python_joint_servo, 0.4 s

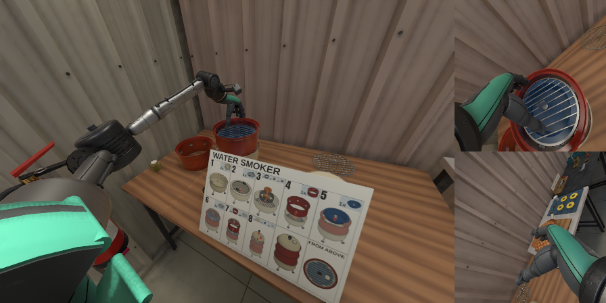R joints 19 55 43 135 -127 82 -66, 469 -398 480, 86 48 -16, 46 -87 -18, 96, tips 15 -12 123, 21 106 124, 4 106 125, -13 107 122, -28 104 102. L joints 95 59 -69 73 74 -64 10, 670 404 261, 7 2 -100, -100 5 -7, 96, tips 16 12 123, 21 -106 124, 4 -106 126, -12 -104 122, -28 -100 105. Torso joints 201. Base. Head 35 26. Camera 155 53 526, 65 52 -56, 57 -82 -10
right.servo_j([0.328, 0.962, 0.748, 2.348, -2.217, 1.433, -1.159])
right.gripper.move(0.096)
right.move_thumb(0.015, -0.012, 0.123)
right.move_index(0.021, 0.106, 0.124)
right.move_middle(0.004, 0.106, 0.125)
right.move_ring(-0.013, 0.107, 0.122)
right.move_little(-0.028, 0.104, 0.102)
left.servo_j([1.659, 1.029, -1.209, 1.266, 1.294, -1.125, 0.171])
left.gripper.move(0.096)
left.move_thumb(0.016, 0.012, 0.123)
left.move_index(0.021, -0.106, 0.124)
left.move_middle(0.004, -0.106, 0.126)
left.move_ring(-0.012, -0.104, 0.122)
left.move_little(-0.028, -0.100, 0.105)
torso.move(0.201)
base.move(0.000, 0.000, 0.000)
head.move(0.616, 0.450)

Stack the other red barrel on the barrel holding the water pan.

right.servo_j([0.327, 0.961, 0.749, 2.347, -2.216, 1.433, -1.160])
left.servo_j([1.677, 1.020, -1.201, 1.256, 1.294, -1.149, 0.165])
left.move_thumb(0.015, 0.004, 0.125)
left.move_index(0.021, -0.098, 0.126)
left.move_middle(0.004, -0.104, 0.126)
